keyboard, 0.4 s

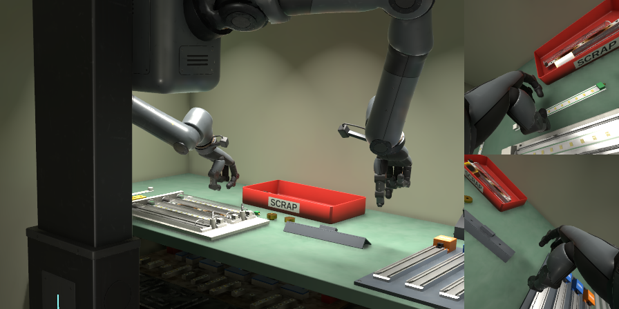R 356 339 1504, 0 100 0, 52 1 85, 46, tips 17 4 122, 27 89 124, 6 44 74, -13 40 67. L -19 417 1898, 0 100 -2, -54 -1 -84, 14, tips 17 -25 107, 26 -67 109, 6 -44 75, -13 -40 66. Base. Camera 1331, 0 16 99, 100 -2 0

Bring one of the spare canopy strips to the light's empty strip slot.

R> x1 L> f43 w3
